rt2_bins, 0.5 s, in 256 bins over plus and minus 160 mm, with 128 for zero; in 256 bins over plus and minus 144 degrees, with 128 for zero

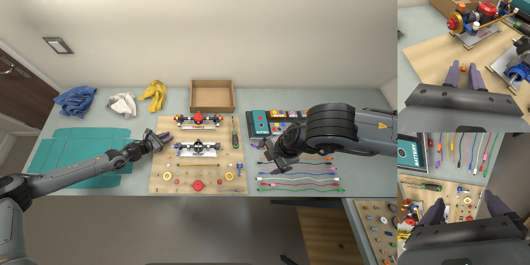R 354 -262 223, 0 0 -100, -94 -33 0, 94. L 527 162 28, 58 -64 -50, -74 -68 1, 25. Base. Head 0 66. Camera 219 0 769, 41 0 -91, 0 -100 0

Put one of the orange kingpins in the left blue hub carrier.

0 128 128 128 128 128 128 0 128 128 128 128 128 128 254 128 128 128 128 128
